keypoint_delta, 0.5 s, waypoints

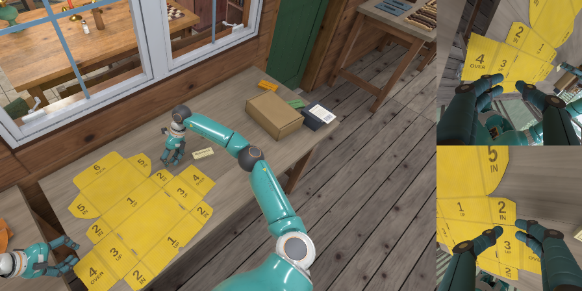R -159 931 635, -23 93 -27, 62 36 70, 19, tips 0 -19 145, 12 18 147, -12 18 147. L -403 855 245, 45 80 40, 22 -53 82, 19, tips 0 19 145, 12 -18 147, -12 -18 147. Base. Camera 1006, 3 79 62, 100 -4 0

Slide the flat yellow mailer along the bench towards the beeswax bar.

R500500500497499497502502503t500500500i500500500m500500500 L563481600471535469435527472t500500500i500500499m500500499 B500500500
